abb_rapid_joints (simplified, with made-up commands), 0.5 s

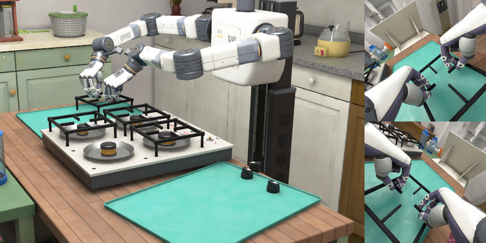R joints 79 78 -90 102 99 -41 -5, 534 -352 59, -4 17 -98, 90 43 4, 0, tips 18 37 124, 29 55 125, 5 49 123, -10 40 60, -21 40 54. L joints 80 -11 -93 81 40 -79 97, 512 -236 60, 3 -18 -98, -100 7 -5, 0, tips 16 -37 124, 24 -55 126, 5 -51 124, -9 -40 59, -21 -40 53. Torso joints 641. Base. Camera 1373 1685 628, -50 -81 -30, -85 52 1
T_ROB_R: MoveAbsJ [78.9,78.2,-90.3,101.9,98.6,-40.6,-5.0], v10, fine, tool0;
T_ROB_R: g_MoveTo 0.3;
T_ROB_R: Set_thumb [18.5,36.8,123.9];
T_ROB_R: Set_index [28.6,54.9,124.8];
T_ROB_R: Set_middle [4.7,49.4,123.2];
T_ROB_R: Set_ring [-9.5,40.0,59.9];
T_ROB_R: Set_little [-20.7,39.8,54.3];
T_ROB_L: MoveAbsJ [80.0,-10.9,-93.1,80.7,40.3,-78.7,96.8], v10, fine, tool0;
T_ROB_L: g_MoveTo 0.4;
T_ROB_L: Set_thumb [16.1,-37.4,124.0];
T_ROB_L: Set_index [24.2,-54.8,126.0];
T_ROB_L: Set_middle [4.8,-50.7,123.6];
T_ROB_L: Set_ring [-9.4,-40.0,58.8];
T_ROB_L: Set_little [-21.1,-40.0,53.3];
Set_torso [640.9];
Set_base [0.0,0.0,0.0];

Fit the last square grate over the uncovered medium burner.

T_ROB_R: MoveAbsJ [84.2,79.3,-85.0,103.7,100.1,-50.4,-2.3], v150, fine, tool0;
T_ROB_R: g_MoveTo 0.0;
T_ROB_R: Set_thumb [18.5,72.8,105.0];
T_ROB_R: Set_index [19.7,38.3,117.3];
T_ROB_R: Set_middle [4.9,37.1,115.8];
T_ROB_R: Set_ring [-10.4,41.7,56.5];
T_ROB_R: Set_little [-21.1,40.8,51.6];
T_ROB_L: MoveAbsJ [84.9,-10.9,-87.0,82.3,44.8,-83.7,93.3], v150, fine, tool0;
T_ROB_L: g_MoveTo 0.0;
T_ROB_L: Set_thumb [19.6,-72.8,104.9];
T_ROB_L: Set_index [18.7,-33.3,115.8];
T_ROB_L: Set_middle [5.0,-37.1,115.0];
T_ROB_L: Set_ring [-10.4,-41.5,56.8];
T_ROB_L: Set_little [-21.1,-41.2,51.6];
Set_base [0.0,-0.1,0.0];
